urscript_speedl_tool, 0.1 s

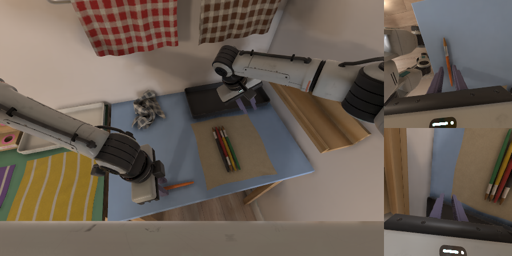R 218 493 425, 49 86 12, -84 51 -20, 25. L -89 537 143, 17 98 3, -21 1 98, 28. Base. Head 0 56. Camera 574, 0 83 56, 100 0 0

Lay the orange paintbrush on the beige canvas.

speedl(in_tool([0.000, 0.000, 0.000, 0.00, 0.00, 0.00]), a=5) # right
rq_move(205) # right
speedl(in_tool([0.000, 0.000, 0.000, 0.00, 0.00, 0.00]), a=5) # left
rq_move(199) # left
set_base([0.000, 0.000, 0.00])
set_head([0.00, 0.00])
